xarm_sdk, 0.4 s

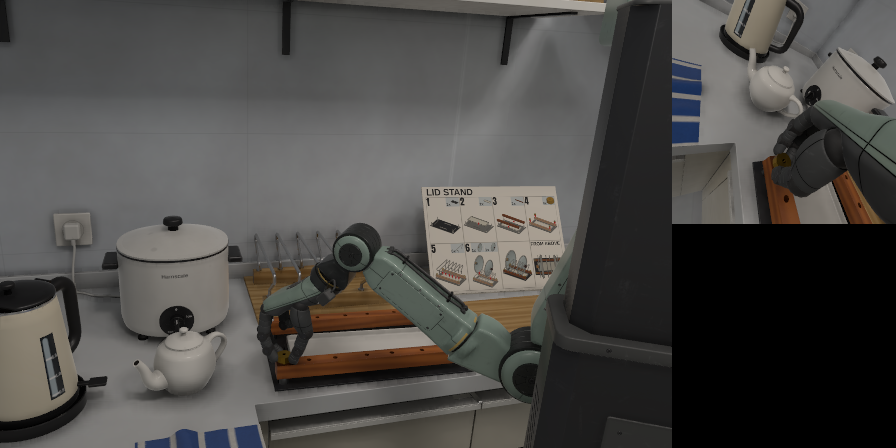R 108 541 70, -1 0 -100, 16 99 0, 17, tips 18 39 148, 31 74 149, 8 77 149, -13 52 67. Base. Camera -761 240 619, 93 23 -30, 25 -97 5
arm.set_servo_cartesian([108.0, 540.5, 70.4, 179.9, -0.3, 171.0])
arm.set_gripper_position(124)
arm.move_thumb(18.3, 39.2, 147.9)
arm.move_index(31.0, 73.6, 149.2)
arm.move_middle(7.6, 76.6, 149.3)
arm.move_ring(-13.5, 52.2, 67.5)
base.move(0.0, 0.0, 0.0)

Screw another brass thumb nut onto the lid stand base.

arm.set_servo_cartesian([110.0, 541.3, 71.3, 180.0, 0.0, 157.7])
arm.set_gripper_position(15)
arm.move_thumb(22.5, 63.1, 138.9)
arm.move_index(29.1, 62.7, 145.0)
arm.move_middle(7.2, 62.4, 143.8)
arm.move_ring(-13.5, 52.3, 67.5)
base.move(0.1, 0.0, 0.0)
